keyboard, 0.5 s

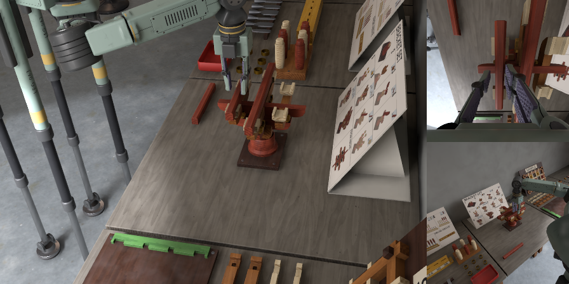R -3 730 1179, 1 100 2, 96 0 -26, 30. Base. Camera 939, -5 61 79, 100 8 0

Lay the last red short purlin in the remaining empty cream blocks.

> a43 r1 w91 z3
